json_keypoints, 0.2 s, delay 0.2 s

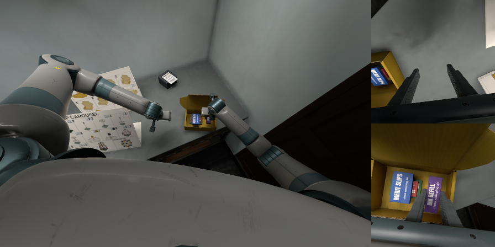R 578 -66 82, 29 3 -96, 12 -99 1, 31. L 493 230 120, 34 3 -94, -12 99 -1, 68. Base. Camera 116 15 874, 44 8 -90, 18 -98 0
{"right": {"points": [543.8, -69.3, 197.1, 575.3, -40.8, 82.0, 581.3, -91.4, 82.4]}, "left": {"points": [452.1, 225.8, 232.8, 487.9, 273.8, 119.9, 498.2, 186.1, 120.4]}, "base": [0.0, 0.0, 0.000]}

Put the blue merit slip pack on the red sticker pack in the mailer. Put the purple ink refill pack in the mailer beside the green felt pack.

{"right": {"points": [557.7, -70.1, 139.8, 581.4, -41.9, 23.0, 587.2, -91.2, 22.8]}, "left": {"points": [453.4, 224.4, 232.7, 488.6, 273.0, 119.8, 499.1, 185.3, 119.9]}, "base": [0.2, 0.0, 0.000]}
